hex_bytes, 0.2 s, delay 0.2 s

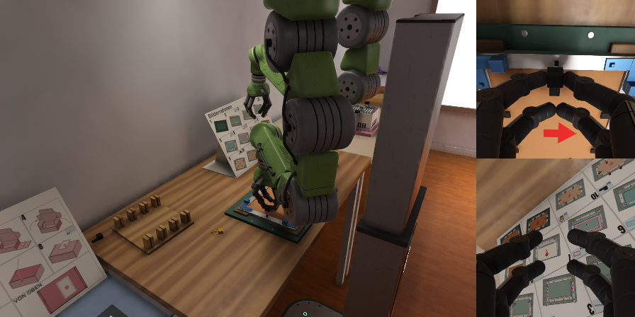R 69 433 1319, -4 99 16, -95 1 -32, 24, tips 18 -20 147, 18 20 147, -18 20 146, -18 -20 146. L 86 598 868, 7 99 10, -82 0 58, 12, tips 18 13 147, 18 -15 146, -18 -6 144, -18 8 144. Base. Camera 668, -2 44 90, 100 3 0

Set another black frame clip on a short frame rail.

800800800800800800CF0800800800800800800800800800800800800800800800800800800FFF8008198088007EB8028007E580980081B809800800800
